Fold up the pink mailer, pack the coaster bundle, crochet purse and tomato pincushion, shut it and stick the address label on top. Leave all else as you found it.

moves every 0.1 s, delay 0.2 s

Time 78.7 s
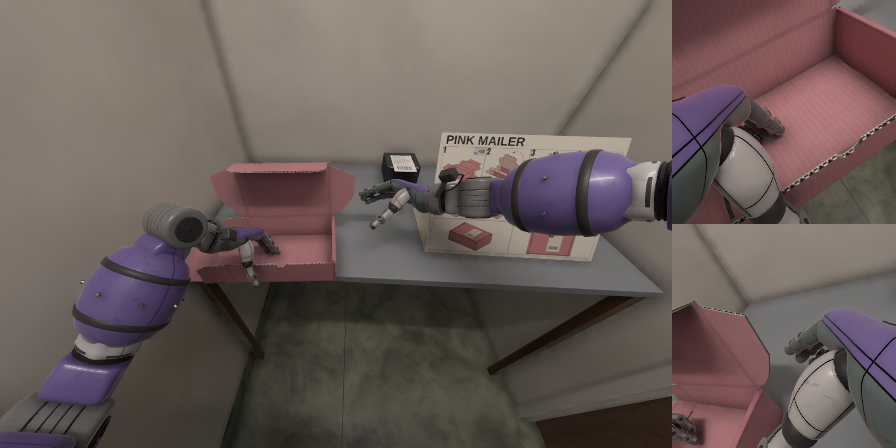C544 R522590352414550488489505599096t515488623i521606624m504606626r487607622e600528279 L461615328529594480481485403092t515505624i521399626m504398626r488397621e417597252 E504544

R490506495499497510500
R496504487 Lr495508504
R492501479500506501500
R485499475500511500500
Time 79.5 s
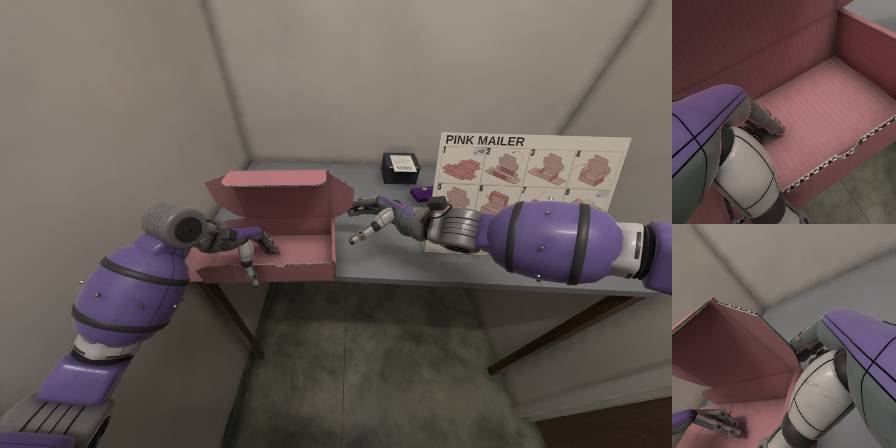C544 R511591341407537494495505600096t515488623i521608623m504608625r487607622e606546272 L461615328529594480482485403092t515505624i521399626m504398626r487397622e416597252 E504544

R468497495503508495500i501495502m500497500 Lr495507502
R459498501505510498500i502494502
R460499509504507501500m500499500 Lt500501501
R465500516i504493503m500501500 Lt500503501
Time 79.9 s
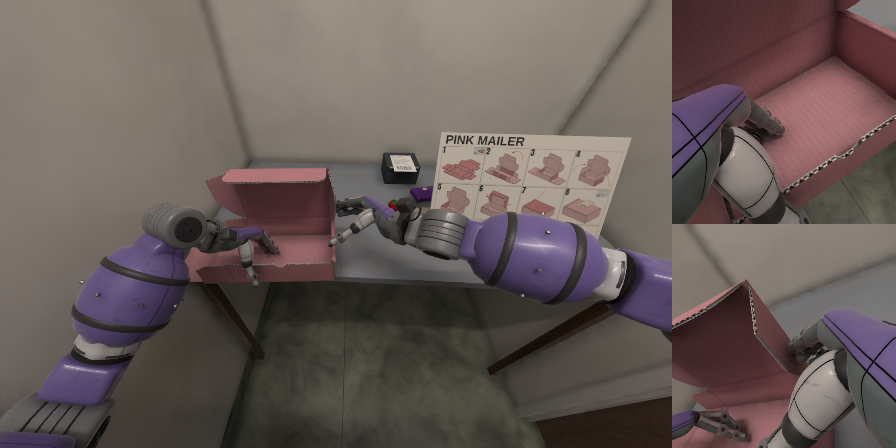C544 R500589339411545506508502600096t515488623i519609623m504606625r487607622e604558270 L461615328529594480482485403092t515505624i521399626m504398626r487397622e416597252 E504544

R473502525e473499521 Lt500503500
R480501528e477492520 Lt500501500r496508503
R489501520i500501499 Lt500498501r498507502
R497502506i499503499 Lt500491503i500502501m500502500r500508501
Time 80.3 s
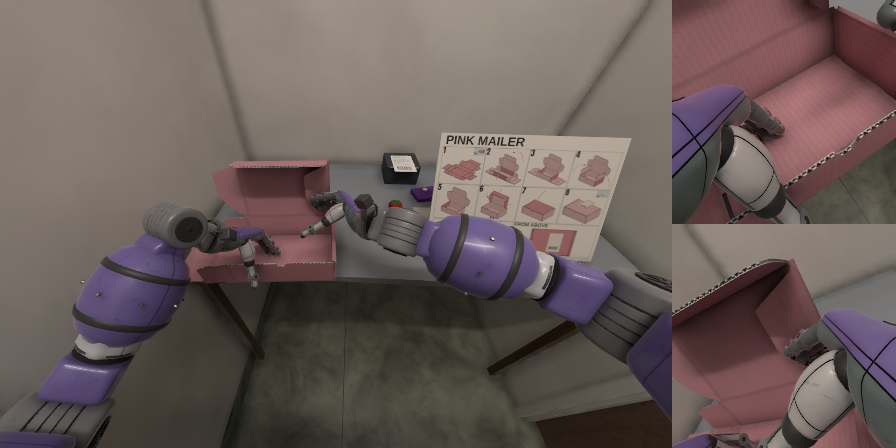C544 R488589346411544511512500599096t515488623i522602625m503605625r487607622e592568275 L461615328529594479481484403096t515511623i521399626m504398626r487396621e417597252 E504544

R508502489m501502500r501504499 Lt499486503i500505501m500504500r500507501
R516502475m501503500 Lt499489502i500504501m499503500
R518501470499497500500r500501499 Lt499493502i501500500m499503501
R516500470497494500500i500502499m500501500 Lt499496501i500497499m499503501
